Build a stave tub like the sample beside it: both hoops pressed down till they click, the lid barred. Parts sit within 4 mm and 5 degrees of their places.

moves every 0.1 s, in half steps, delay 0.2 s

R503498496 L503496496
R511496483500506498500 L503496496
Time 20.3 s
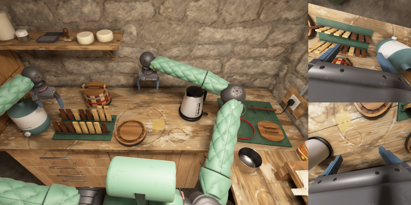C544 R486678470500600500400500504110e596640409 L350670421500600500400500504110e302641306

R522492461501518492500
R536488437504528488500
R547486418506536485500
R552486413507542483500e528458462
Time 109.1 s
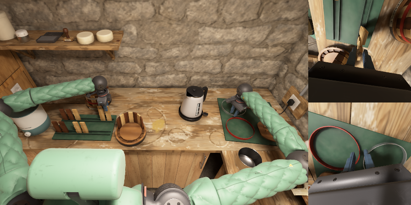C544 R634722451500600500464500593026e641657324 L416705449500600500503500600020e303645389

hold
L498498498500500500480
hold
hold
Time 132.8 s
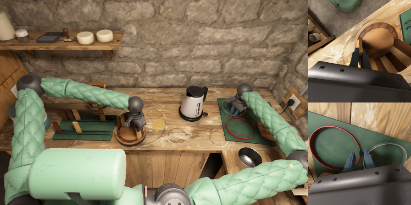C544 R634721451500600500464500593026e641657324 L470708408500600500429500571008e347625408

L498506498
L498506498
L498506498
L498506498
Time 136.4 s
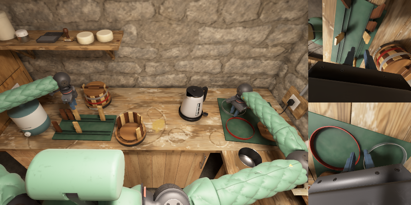C544 R634721451500600500464500593026e641657324 L366695444500600500492500600028e275641356

L457530514502508502500
L483526504
L496514499
L500504498
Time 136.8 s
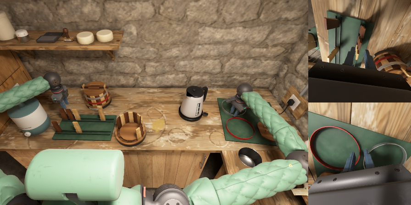C544 R634721451500600500464500593026e641657324 L349699451500600500503500600028e271646350

hold
hold
L498520498500500498496
L498540498500500498492
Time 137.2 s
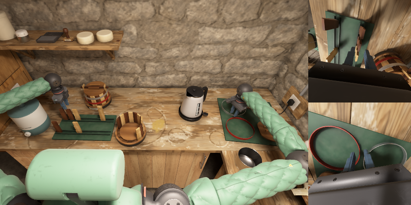C544 R635721451500600500464500593026e641657324 L348701451499600500503500600028e271646350

L498548498e504516513
L498544498e508508515
L499534496
L498520498
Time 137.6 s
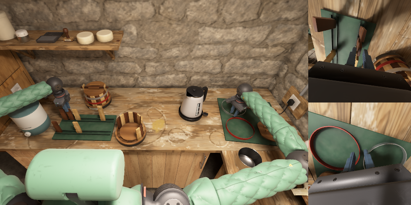C544 R634721451500600500464500593026e641657324 L348710451500600500503500600020e270649350

L498510498
hold
hold
L498496498500500500480
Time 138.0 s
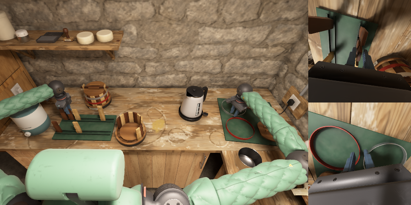C544 R635721451500600500464500593026e641657324 L348714451500600500503500600020e270650350

hold
hold
hold
hold
hold
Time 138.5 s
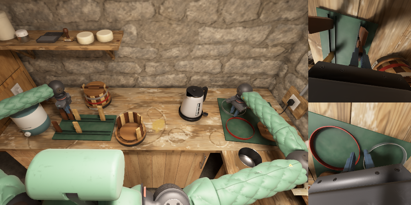C544 R634721451500600500464500593026e641657324 L348714451500600500503500600008e270650350

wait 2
L498472498
L498440498
L498404498500496500500
L499382496500494500500e511460508
L503368494500492500500e515450510
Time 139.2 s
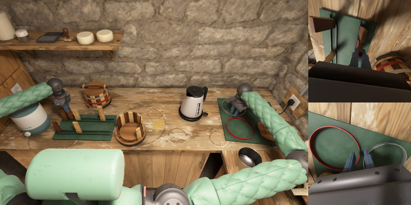C544 R634721451500600500464500593026e641657324 L348708451500600500503500600008e270649350

L514372490500490500500e520452517
L548398475500490500500e524460526
L581434458500490500500e527468533
L607464448500490500500e532468539
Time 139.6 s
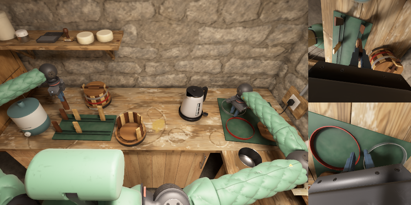C544 R635721451500600500464500593026e641657324 L350682450500600500497500600008e272639350

L612488442498490500500e536472544
L619498439498490500500e541476551
L616498441500492498500e544478553
L616500443500492498500e552476559
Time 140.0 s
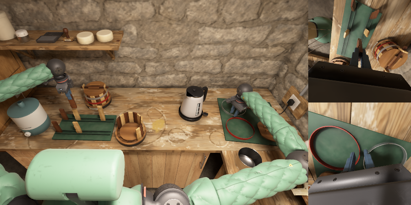C544 R635722451500600500464500593026e641657324 L371673440499600500489500599008e278632356

L621500440500492498500e561472564
L618498441500492498500e567470565
L618498441498490498500e573466566
L618498441498490498500e581466567
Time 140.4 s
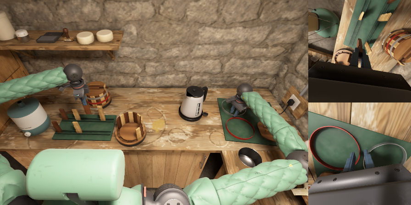C544 R634721451500600500464500593026e641657324 L397673428499600501483499598008e287626366

L616498441500492500500e587466566
L619498439500492500500e595466567
L618498441500492498500e600466562
L618498441500492498500e606466559
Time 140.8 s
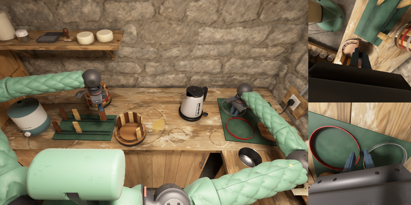C544 R635722451500600500464500593026e641657324 L424673416499600500476500597008e303617379

L616500443500490498500e613470558
L614514445500490498500e619476557
L604536453500490498500e613490554
L566574478500490498500e582522549
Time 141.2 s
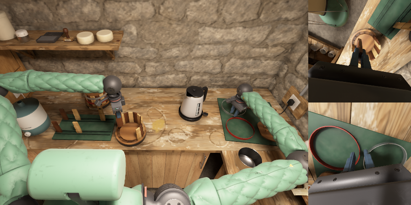C544 R635721451500600500464500593026e641657324 L450673404499600500469499595008e325608391

L526604502498490498500e546550543
L498604514e521560536
L490588513e514554528
L491566509502500500500
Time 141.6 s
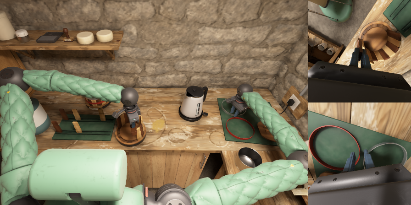C544 R635722451500600500464500593026e641657324 L466689399500600500462500593008e341610400

L495548505
L500526502
L498514500
L496504499
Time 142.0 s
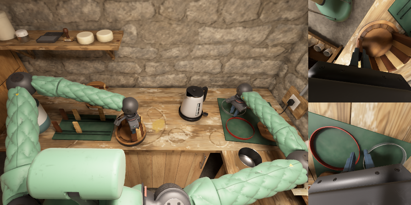C544 R634721451500600500464500593026e641657324 L465705402500600500462500592008e342619404

hold
L496498499
hold
hold
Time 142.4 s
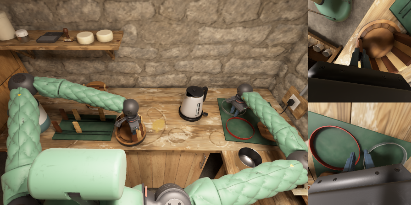C544 R635721451500600500464500593026e641657324 L465707402500600500462500592008e342620405

L498498500
L495500503
L493502503
L495504503
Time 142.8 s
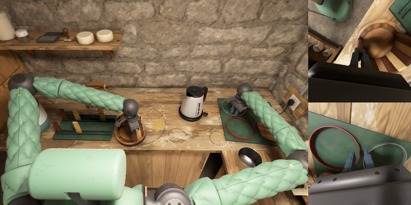C544 R635721451500600500464500593026e641657324 L465707402500600500462500592008e342620405

L498504502
L498506500
L498506498
L499506496
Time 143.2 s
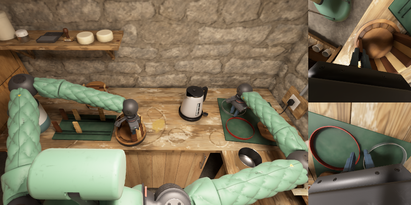C544 R634721451500600500464500593026e641657324 L464709403500600500462500592008e342621405

L499506496
L498508498
L498508498
L496506497
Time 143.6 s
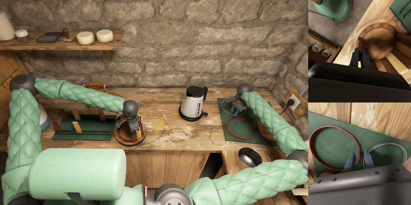C544 R635721451500600500464500593026e641657324 L464711403500600500462500592008e342622405

L496502497
hold
L498498498
hold
L498498498500500500514
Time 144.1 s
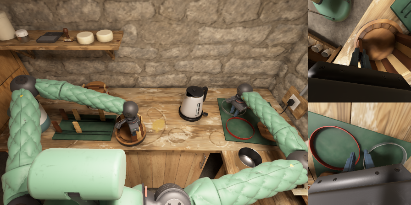C544 R634721451500600500464500593026e641657324 L464712403500600500462500592008e342624406

hold
hold
L498498498
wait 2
L498470498e507486497
L492444499e494476489
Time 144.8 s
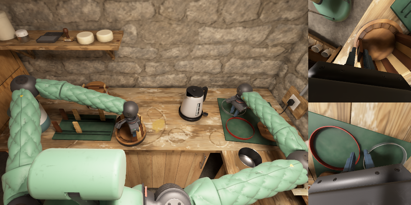C544 R635721451500600500464500593026e641657324 L464712403500600500462500592022e342624406

L463430504500508498500e461480476
L427434511500514500500e429490465
L396458518500516500500e403508457
L377484526500516500503e392522449
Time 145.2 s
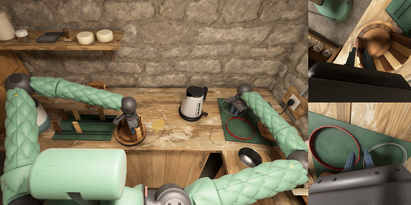C544 R635722451500600500464500593026e641657324 L461703404500600500464500593022e337619402

L372498527500516500500e393532445
L370498527500516500500e394534437
L371498525500516502500e399536434
L375498523500516502500e407534431
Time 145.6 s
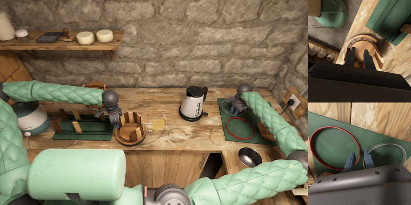C544 R634721451500600500464500593026e641657324 L436698409501600500475500597025e313621389

L375498525500516502500e414536428
L373496525502516500500e422538425
L373498525502516500503e427536424
L371498525500516502500e433536425
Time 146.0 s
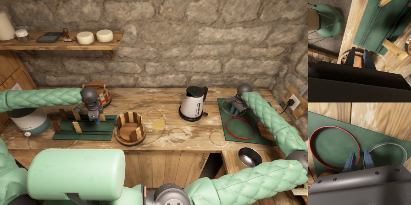C544 R635721451500600500464500593026e641657324 L409698415500600500488500599025e290629371

L379498524500514502500e448532433
L393500522500512502500e458528443
L423508514500508500500e475522464
L454516507502504500500
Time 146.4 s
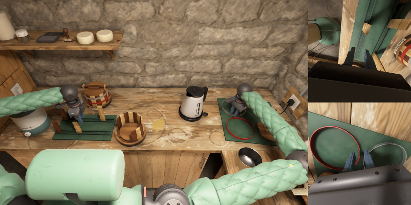C544 R634721451500600500464500593026e641657324 L382698420500600500499500600028e274637353

L479516503
L492510499
L498504498
L498500498
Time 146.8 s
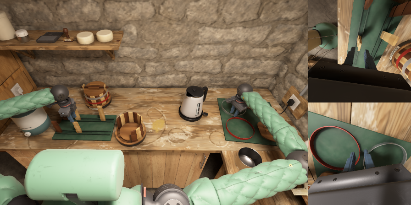C544 R635721451500600500464500593026e641657324 L370701423500600500504500600028e269641345

hold
hold
L498518498500500500496
L498538498498500500492
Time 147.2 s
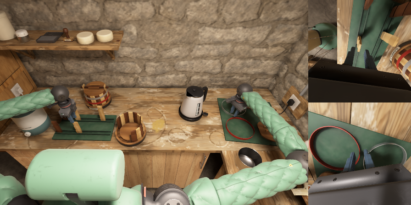C544 R634721451500600500464500593026e641657324 L370702423500600500503500600028e269641345

L498548498
L498544498500500500500
L499532496
L499520496
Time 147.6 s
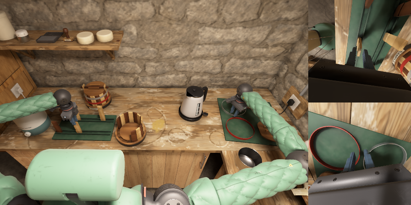C544 R634721451500600500464500593026e641657324 L370710423500600499503501600020e269644346

L498508498
hold
hold
L496498497500500500480
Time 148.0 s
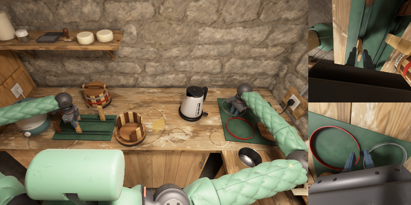C544 R635721451500600500464500593026e641657324 L370714422500600500503500600020e269646347

hold
L498498498
Le506492511
hold
hold
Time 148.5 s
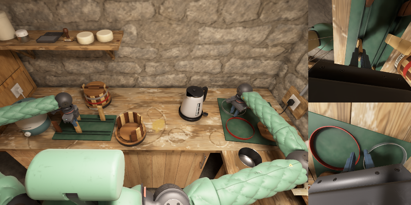C544 R634721451500600500464500593026e641657324 L370714422500600500503500600008e269646347

hold
hold
L500470498
L509444495
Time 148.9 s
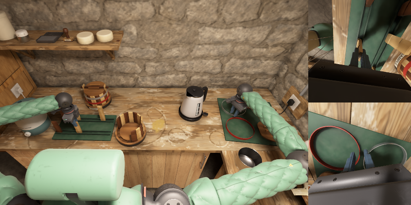C544 R635721451500600500464500593026e641657324 L370714422500600500503500600008e269645347

L547442483
L591458472500498500500e547462566
L621478466e562458586
L631490463500498500500e574464596
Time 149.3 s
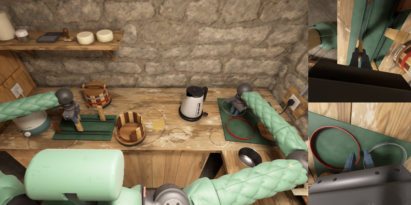C544 R634721451500600500464500593026e641657324 L377704420500600500503500600008e271642349

L631498461e582472600
L630500459500498498500e592472599
L627498461e599472596
L629498461500498498500e609476596
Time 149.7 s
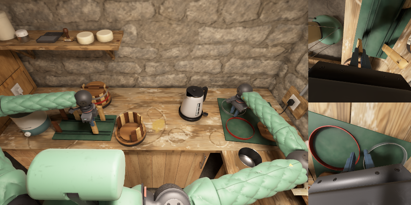C544 R635722451500600500464500593026e641657324 L402703414499600500502500600008e286633368

L632498460e619476593
L629498461e624484588
L621496464e622486577
L602500469e606492561
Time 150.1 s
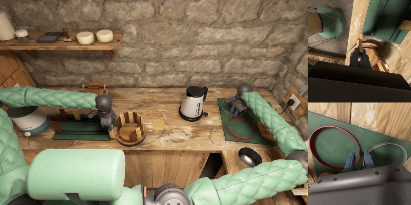C544 R634721451500600500464500593026e641657324 L434703405499600500500500600008e308626387

L572508479500498498500e582498543
L544516489
L519516497
L504512501
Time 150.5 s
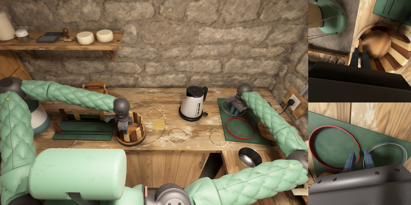C544 R635722451500600500464500593026e641657324 L454704400499600500500500600008e330623400

hold
hold
hold
L498498498
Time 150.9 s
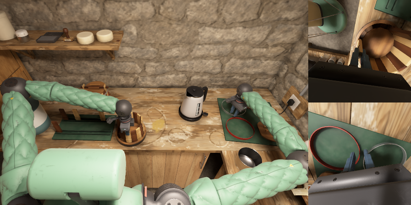C544 R634721451500600500464500593026e641657324 L456707401500600500500500600008e333624402

L498502502
L497504504
L497504506
L497504504
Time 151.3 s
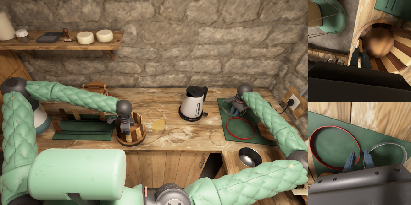C544 R635721451500600500464500593026e641657324 L456708401500600500500500600008e333624402

L498504500
L498506498
L498506498
L498506498
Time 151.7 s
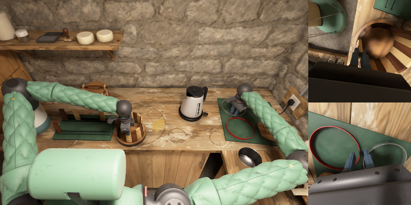C544 R634721451500600500464500593026e641657324 L456709402500600500500500600008e333626403

L498506498
L498508498
L498508498
L498506498
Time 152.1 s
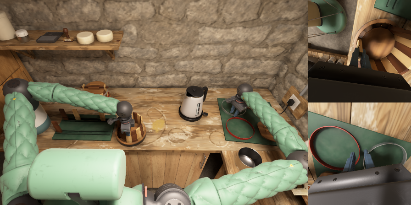C544 R635721451500600500464500593026e641657324 L456711402500600500500500600008e333627403

hold
hold
L498498498
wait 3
L498498498500500500514
hold
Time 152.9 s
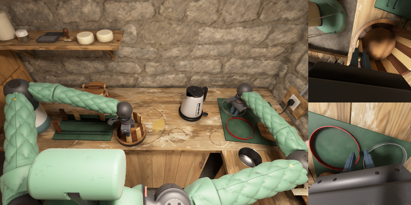C544 R635722451500600500464500593026e641657324 L456712402500600500500500600008e333627403

hold
hold
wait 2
L496472497
L492448499
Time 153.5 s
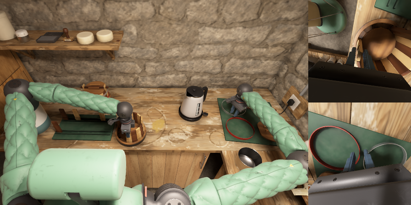C544 R635721451500600500464500593026e641657324 L456712402499600500500500600022e334628404

L465432503
L432430510500502498500e434478457
L398456517e407496445
L380484520e398520440
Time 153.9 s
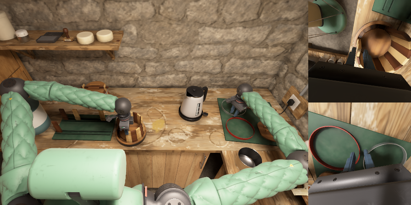C544 R635722451500600500464500593026e641657324 L455705402499600500500500600022e329624400

L369498522e393532433
L373498523500502502503e403532433
L373498521e406532427
L373498521e411534422
